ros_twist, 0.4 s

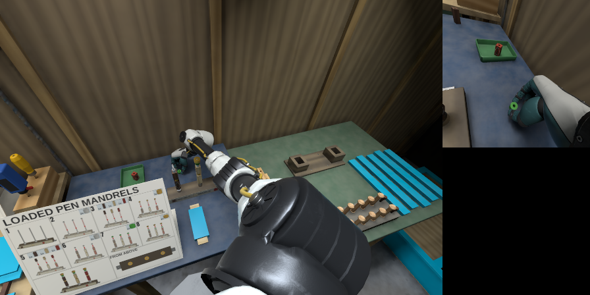R 513 -463 816, -2 26 -97, 100 9 0, 7, tips 15 30 125, 15 61 126, 7 44 66, -10 42 59, -22 41 53. Base. Head -58 45. Camera 35 -75 1552, 38 -60 -71, -85 -53 0

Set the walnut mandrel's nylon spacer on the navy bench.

twist: {linear: {x: 0.000, y: 0.000, z: 0.000}, angular: {x: 0.00, y: 0.00, z: 0.00}}
gripper: {position: 0.017}
thumb: {thumb_x: 0.000, thumb_y: -0.014, thumb_z: 0.000}
index: {index_x: -0.002, index_y: 0.022, index_z: -0.001}
middle: {middle_x: 0.000, middle_y: -0.004, middle_z: 0.010}
ring: {ring_x: 0.000, ring_y: -0.003, ring_z: 0.008}
little: {little_x: -0.001, little_y: 0.000, little_z: 0.004}
cmd_vel: {linear: {x: 0.000, y: 0.000}, angular: {z: 0.000}}
head: {pan: 0.00, tilt: 0.00}
